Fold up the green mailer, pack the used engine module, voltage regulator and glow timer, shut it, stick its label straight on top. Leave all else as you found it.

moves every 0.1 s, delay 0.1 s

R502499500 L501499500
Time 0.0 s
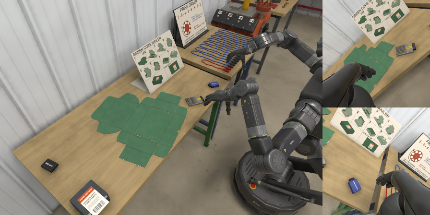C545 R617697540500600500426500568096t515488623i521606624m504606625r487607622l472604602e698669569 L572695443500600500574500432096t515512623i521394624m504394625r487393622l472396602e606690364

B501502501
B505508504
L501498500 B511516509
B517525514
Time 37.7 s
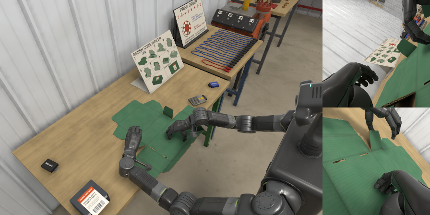C545 R522746432500600500403500522062t515508625i521585625m504584625r488585622l473586610e616727442 L468733427486568572464564433065t515494624i521414625m504413625r488413622l472411609e522719330

L521490516490508512500t501498500
Ri500501501m500505502 L522496518490508512500
L523500520490507512500
Rt500501500 L524506521490507511500t501497501
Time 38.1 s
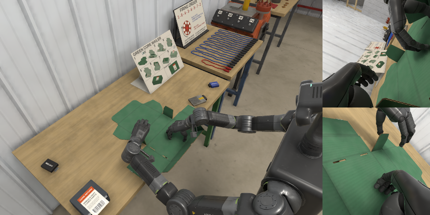C545 R522746432500600501403500522062t515508624i521585626m504584625r488585622l473585610e617727442 L476730434482575563447547429065t515494624i521414625m504413625r488413622l472411609e520715332

L525513524490506511500
Rt500501500 L523522523492504509500
Ri500501500m500505501 L519529521495503505500t501498500
R502510500 L507517508499501501500t500502500i500506500m500506500r500506500l500506500
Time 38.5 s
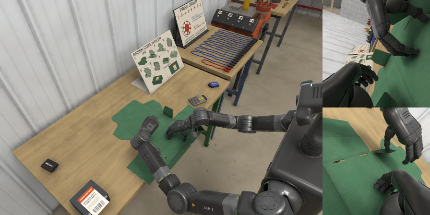C545 R522746432499600500403499522062t515508624i521585626m504585625r488585622l473585610e617727442 L486738444475580555436529429063t515492625i521414625m504413625r488413622l472411609e522714339

R500507501t500501500i500501499 L491489491502499497500i500511500m500511500r500511500l500512500
R497503505499499497500 L480472478502497497500i500512500m500512500r500512500l500512500
R492499509499497498500i500502500 L478476473498496500500t500502500i500512500m500512500r500512500l500511500
R490497512500496498500m499507501 L483489476493497505500t500498500i500501500m500500499r500505500l500504500
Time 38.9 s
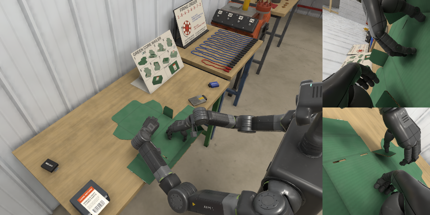C545 R521746433501600500402501521061t515509624i521585625m505584625r488585622l473585610e615726443 L482733439476580555438531428054t515494625i521425625m504425625r488424622l472424609e519714334

R490498512500495499500i500499500m499506501 L487497480488497509500t501482499i500506499m500502499r500503500l500502500
R490500512500494500500t500499500 L491501482486498511500t500501499i500503500m500503500r500502500l500502500
R491502511499494500500i500499500 L492502482485498512500t500500499i500507500m500510500r500505500l500505500
R494507508500495500500m499501500 L494503486488499509500t500499500m500510501r500505500l500505500
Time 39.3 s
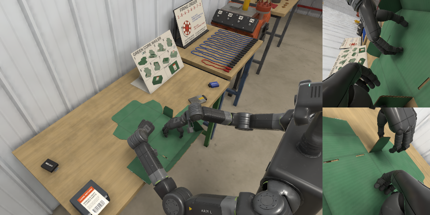C545 R516746438501600500401501513063t515509624i521585625m504588626r488585622l473585610e612722444 L476733430464584540438510422042t515488625i521432625m504429625r488430622l472428609e515710330

R499516503 L498506494t500489500i500505500m500505500r500505500l500505500
R502520500m499502501 L500506500498500501500t500486500m500503500r500504500l500504500
R504520500t500501500 L501504502t500486500m500501500
Lt500494500i500502500m500502500
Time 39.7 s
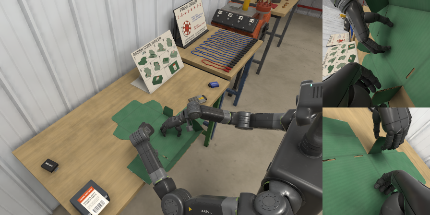C545 R514746439499600500400499510063t515507624i521584625m504585625r488585622l473585610e612722444 L475734427458585533439500421026t515478624i521437625m504437625r488436622l472434609e515709330

R504520500 Lt501483495i500510497m500505498
Lt500498500i500501500m500499500
Rt500502501i500502500 Lt500498501i500503501m500504501r500505500l500506500
Lt499502502m500503501
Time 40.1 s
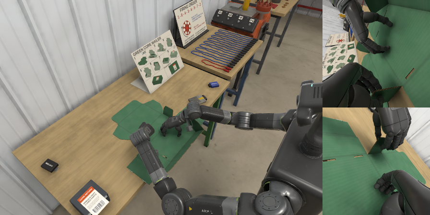C545 R514746439499600500400499510063t515507624i521584625m504585625r488585622l473585610e612722444 L475735427458585533439500421013t515469624i521441625m504439625r488438622l472437609e515709330

Lt500497500i500504500m500505500r500505500l500506500
Rt500502501 Lt500495500i500506500m500506500r500505500l500506500
Rm500503502 Lt500495500i500506500m500505500r500505500l500506500
Lt500496500i500505500m500505500r500505500
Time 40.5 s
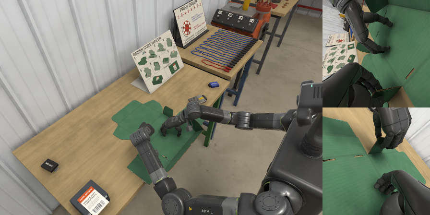C545 R514746439500600500400500510062t515508624i521584625m503585625r488585622l473585610e612722444 L475735427458585533439500421003t515465624i521447626m504447626r488445622l472445610e515710330

Rt500503501i500503501m501503502 Lt500495500r500504500
Lt501492498i500506498m500502499r500506500l501504500
R504520500499500498500 Lt502481492i499511495m500505497r500506500l501504500
Rt500501500i500502500m500502501 Lt504471486i498517492m501508495r501506498
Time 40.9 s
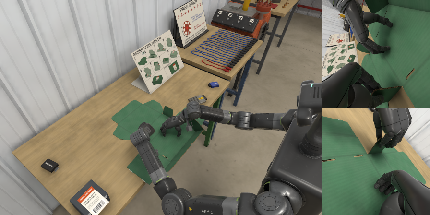C545 R514746439500600500401500510062t515508625i521585626m504585625r488585622l473585610e612722444 L475735427458585533439500421000t515463625i521449626m504449625r487450623l472449610e515709330

Rt500507500i500498500m500498500l500503499 L504499498498499502500t504470485r501506497
Rt501516498i500493499m500496499 L514497493496498507500i498517492m501508496
Rt501523497i500490499m500494499 L522498489494497510500
Rt501521498i500491499m500495499 L526502487494496510500r501504498
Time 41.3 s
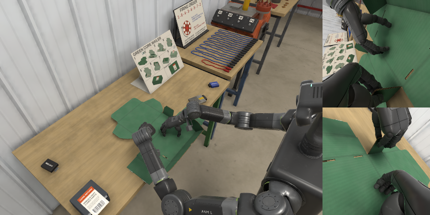C545 R514746439500600500400500510062t515507624i521584625m504584625r488585622l473585610e612722444 L478734425452583529440493420000t515462624i521450625m505450625r487451622l473451609e515711326

Rt501516499i500493500m500499500 L527507488496492508500t505470486
Rt501509500i499496500m500502501 L527512490498489507500
Rt501506500i499497500m500503501 L525518492501486505500
Rt501504500i499498500 L521522493504485502500
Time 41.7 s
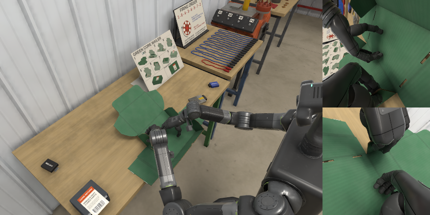C545 R514746439500600499400500510057t515511624i522584625m504581624r488585622l473585610e612722444 L487735421439576520451484414000t512462624i519450625m505450624r487451622l473451609e518718321

Rt501502501i499499501m500503501 L516525495506487500500t509469486i500516493m499506497l500502499
Rm500503501 L509527497505491499500
Rt500500501 L503528498502495499500
Ri499499500 L498528499
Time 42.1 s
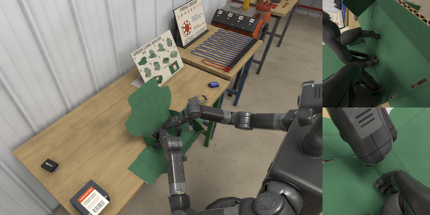C545 R515746439500600499400500510057t515512624i522585626m504582625r488585622l473586610e612722444 L494742419434573517465491407000t513462624i520449626m503450624r488451622l473452609e524725317

Rt500498500m500503500 L495523499
L493515500499499499500i499519491r500502499
Ri499499500 Lt503471486m501507497r500502499
hold
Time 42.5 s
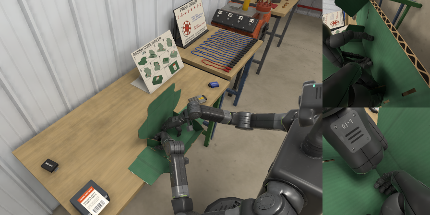C545 R515746439500600500400500510058t514512624i522585625m504584625r488585622l473586610e612722444 L494745420434573518466492406000t515461624i521449626m503451624r487453621l473453609e525726316

Rt501497501
R504508500t501496501i499501500m500503501r500503500l500501499
R507486498t501488501i499509501m500511501r500510501l499510497
R508464496500499499500t501479500i499513501m500515501r500515500l498517493
R506445495t500480498i500514499m500518500r500517499l499517493
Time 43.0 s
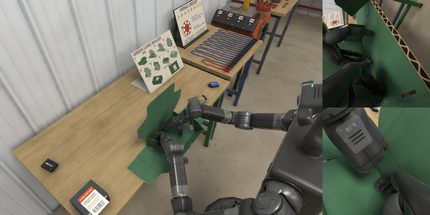C545 R517740438501600500400501509080t515500625i521595627m504594626r488595623l473593608e612721445 L493745420434573518466492406000t515461624i521449626m503451624r487453621l473453609e525726317

R511444496i500511498r500512499e493479514 L497513496
R517449502501499501500l499506497
R528463512501500504500
R539479521500500507500
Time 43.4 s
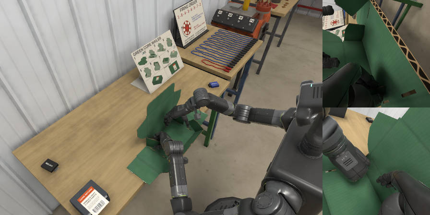C545 R526718440496600501400496509096t515488623i521606624m504606626r488607622l472604602e612714452 L493745420434573518466492406000t515461624i521449626m503451625r487453621l473453609e525726316

R547492528500501509500
R549497530501501510500
R549498531501501510500
R549497530501501509500
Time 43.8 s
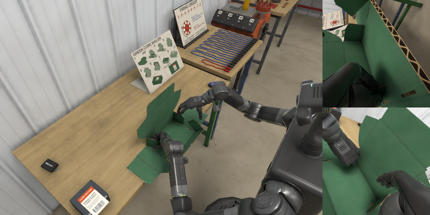C545 R546716452482598502402482510096t515488623i521606624m504606626r488607622l471604602e636720458 L493745420434573518466491406000t515461624i521449626m503451625r487453621l473453609e525726316

R548498530501501509500
R549499530501500510500
R547507527499498511500
R543517522498496513500
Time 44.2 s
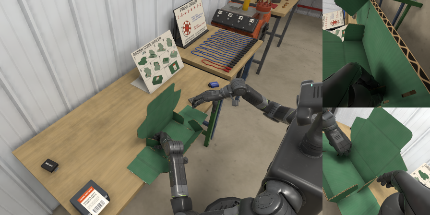C545 R563716463469595502406468509096t515488623i521606624m504606625r488607622l471604602e666720458 L493745420434573518466491406000t515461624i521449626m503451625r487453621l473453609e525726316

R537528516497493515500e564510464
R532540510497490517500e550519453
R529551506496488519500e532527447
R527556504495488519500e512532448
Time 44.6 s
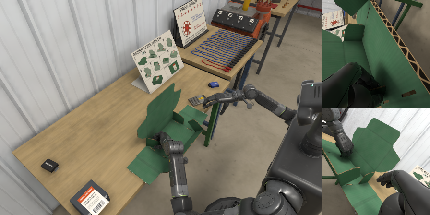C545 R577731467447584492415447499096t515488623i521606624m504606625r488607622l471604602e688727440 L493745420434573518466491406000t515461624i521449626m503451625r487453621l473453609e525726316

R524556504495487519500
R522556503496487519500
R516556502496489516500
R506556502497492510500
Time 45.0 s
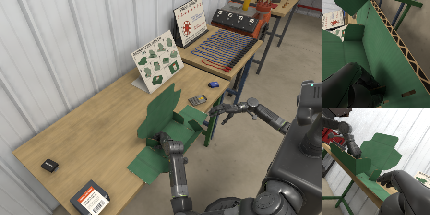C545 R587753469429567478433426491096t515488623i521606624m504606625r488607622l471604602e683738425 L493745420434573518466491406000t515461624i521449626m503451625r487453621l473453609e525726316

R492549506499495504500
R478530514500498501500
R472508519501500499500
R476489517503501498500
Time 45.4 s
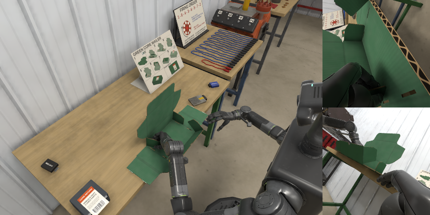C545 R580766474427563474437423490096t515488623i521606624m504606625r488607622l471604602e670741429 L493745420434573518466491406000t515461624i521449626m503451625r487453621l473453609e525726316

R485475511506502498500t500502501i500498501m500498500r500498500l501499501
R492464505508503498500
R496461500509503496500m500498500e520491505
R496459497509503494500m500500499
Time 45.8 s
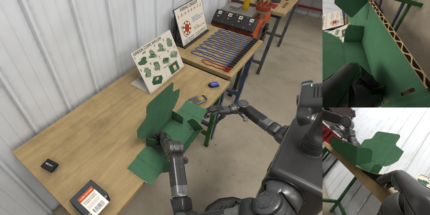C545 R577753477429568483434427484096t515489624i521604625m504603626r488605622l472603603e673739432 L493745420434573518466491406000t515461624i521449626m503451625r487453621l473453609e525726316

R493459495509503491500t500504501i500496501m500497500r500496500l500499501
R488460492508504489500t500505501i500495501m500496500r500495500l500498501
R485461489507505488500m500501500r500495500
R483463487506506487500t500507502i500498501m500499500l500497501
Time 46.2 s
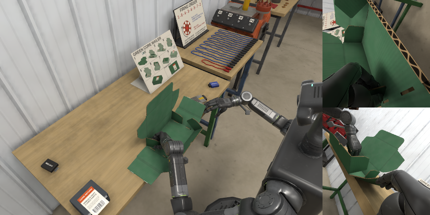C545 R574737474439579496423439480089t515494625i521599626m504598626r488600622l473599605e680731439 L493745420434573517466491406000t515461624i521449626m503451625r487453621l473453609e525726316

R484468488505506489500t500516502i500494502m500497500
R490481493t500524502i500489502m500494500
R496494498500501498500t501525500i500487502m500494500
Rt501514499i500492500
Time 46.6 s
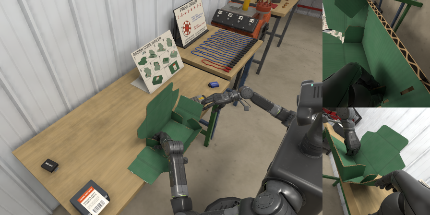C545 R570729471447585503416448482054t516521627i521587628m504592626r488599622l473595607e681725446 L493745420434573518466491406000t515461624i521449626m503451625r487453621l473453609e525726316

R498501500t500478497i500510497m500506499
Rt499473498m500509499
Rm500509499
Rm500506499
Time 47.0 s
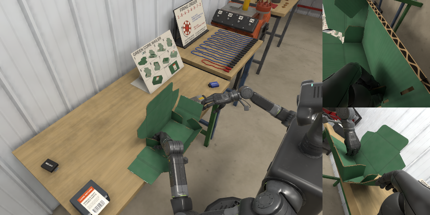C545 R570729471447585502416448482087t515497625i521598625m504600625r488599622l473595607e681726446 L493745420434573518466491406000t515461624i521449626m503451625r487453621l473453609e525726316

hold
R497499499t500498500i500501500m501503500r500501500l499504498
R488491494497499497500
R476481488493498494500m501501500
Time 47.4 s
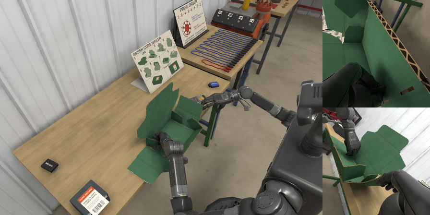C545 R569728470448585501416449482091t515494625i521599625m504602625r488600622l473596607e680725448 L493745420433573517466491406000t515461624i521449626m503451625r487453621l473453609e525726316

R470479482492500495500m500499500
R470485476493503498500i501502500m500497500
R474495467496506502500
R476502463498509507500i502506499m500498500
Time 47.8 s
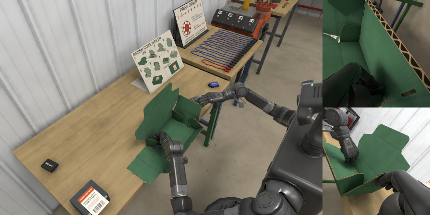C545 R558722460451587495414451490089t515494625i520597626m504600625r488600622l473596606e670725452 L493745420434573517466491406000t514463624i521450625m503452624r488453621l473453609e525726316

R483510462500509513500i502505499
R490516463502508518500
R494520467504509518500
R493520471504510515500
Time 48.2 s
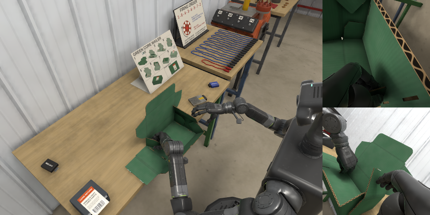C545 R553728445431572505428431501092t515494625i520603625m504599625r488600622l473596606e672739433 L493745420433573517466491406000t514463624i521450625m503452624r487453621l473453609e525726316

R488512482504514504500i502499500e478532433
R481504493502517492500i503497500e452528444
R476499504500516485500e442515477
R473498510498513482500i502497501e445501511
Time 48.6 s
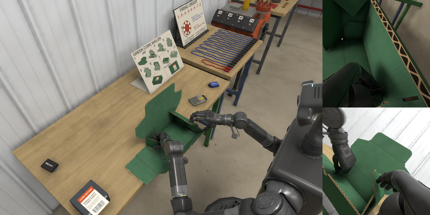C545 R547728442438576519425435513091t515494625i522602624m504599625r488600622l473596606e658749412 L493745420434573517466491406000t514462624i521450625m503451624r487453621l473453609e525726316

R472499515498509481500i501497501e449492533
R472498516497505481500i501496501e451484542
R477501514497502480500e454481538
R482504509496500479500t501502500i500499501m500503500r500502500l499505498
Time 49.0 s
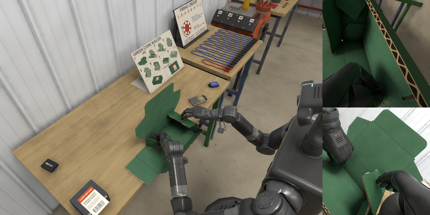C545 R538728449464591521411460523094t515490624i522600625m504599625r488600622l473596606e638744426 L493745420433573517466491406000t514462624i521450625m503452624r487453621l473453609e525726316

R487508504495498477500t500502501i500499502r500503500l499506497e462479525
R492510501494496477500t500502501i500499501e472476530
R502511501492489484500i501499501e493482528
R512512501489482493500
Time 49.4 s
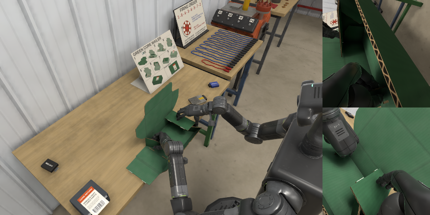C545 R536729449483598514404481519096t517491624i520603625m503604624r488603622l472600605e627735437 L493745420433573517466491406000t514462624i521450625m503451624r487453621l473453609e525726316

R513512503490476496500i502498501m501498501
R509510505493474496500t499501500
R504509507496473496500i502493502m503490503
R502509507498473496500t500502500i501496502m503491503r500498500l500498501
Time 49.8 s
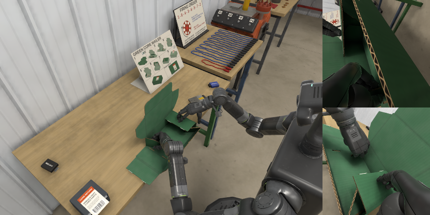C545 R540730451482598500402482488096t515492624i521606624m501610623r488603622l472600604e632732444 L493745420433573517466491406000t514462624i521450625m503451624r487453621l473453609e525726316

R499509506499473495500t500507500i500492501m503487502r500492500l500493503
R496509506499473495500t500512500i500487501m503484502r500488500l500489504
R492509505499474496500t500512500i500484501m503484502r500488500l500489503
R490510504499474497500t500511500i500484501m503484502r500489500l500495501
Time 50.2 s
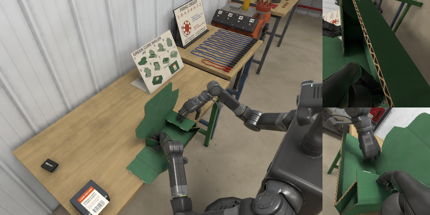C545 R538729454483598493412482455082t515504624i521599624m501604624r488591622l473586610e627725450 L493745420433573517466491406000t514462624i521450625m503451624r487453621l473453609e525726316

R489511504500474497500t500506500i500485501m503485502r500495500l499500499
R489511503500475497500t500504500i500491501m502486502r500496500l499503498
R489512504500475497500i500492501m502487501l499503498
R490512504501476497500i500493500m502494501l499503498
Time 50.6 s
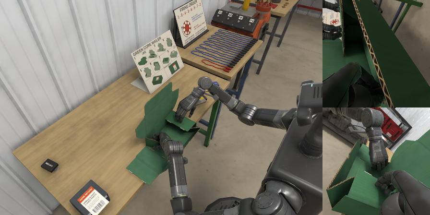C545 R532728456485598486436480426064t515510624i521589625m502589624r488584622l473582611e617717453 L493745420433573517466491406000t514462624i521450625m503451624r487453621l473453609e525726316

R493512503501483497500i500494500m502495501l499503498
Ri500498500m501499501l499508498
Rt500507500i500495501m501498502
Rt501516498i500490500m501496501
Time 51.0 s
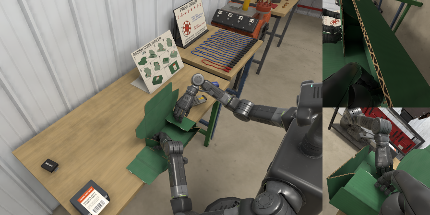C545 R531729456487598484443479420061t515512625i521589625m503587623r488584622l473588610e612712454 L493745420433573517466491406000t514462624i521450625m503451624r487453621l473453609e525726316

R501511499502501497500t501519497i500488500m501495501
R507507497500508499500t500506500i500493501m501499501r500504500l500503499
R516501495498517501500t499483503i500504502m501508502r500512501l500507497
R519499493498521503500t500470502i500514501m501513501r500514500l500511495
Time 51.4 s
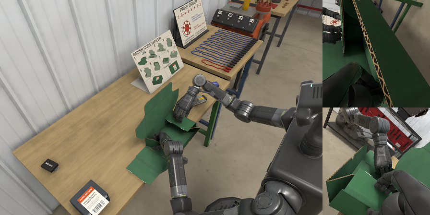C545 R535728455483597484432477431062t515514626i520590627m504591625r488592622l473594608e618717453 L493745420434573517466491406000t514463624i521450625m503452624r487453621l473453609e525726316

R517499492499522506500t500472499i501514499m500514500r500513499l500508496e536533487
R514501491500522507500i501511498m500512500r500508499l499507497
R513503491501522508500i501507498m500508500
R512503491501522508500m500503500
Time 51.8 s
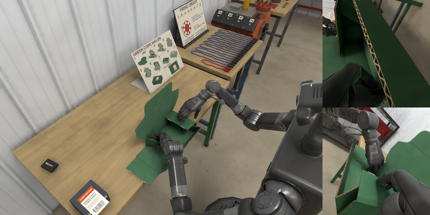C545 R540728451469595492416469455096t515492624i521605624m504606625r488602621l472600604e632730447 L493745420434573517466491406000t514463624i521450625m503452624r487453621l473453609e525726316

R511504490501521508500t500499500m500498500
R512504488500521508500i500499500
R513505486500521509500i500497501m500497500
R513505485499520510500i500497501e525526456
